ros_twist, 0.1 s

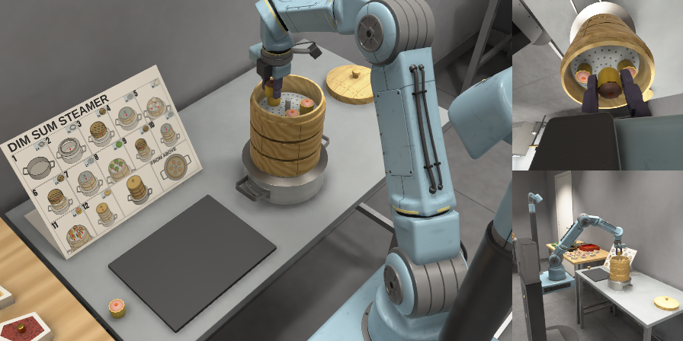R 573 -182 302, 0 1 -100, 98 -18 0, 30. Base. Camera -120 596 1085, 49 -51 -70, -72 -70 1

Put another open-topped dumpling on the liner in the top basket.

twist: {linear: {x: -0.023, y: 0.005, z: -0.093}, angular: {x: 0.00, y: -0.12, z: 0.00}}
gripper: {position: 0.029}
cmd_vel: {linear: {x: 0.000, y: 0.000}, angular: {z: 0.00}}
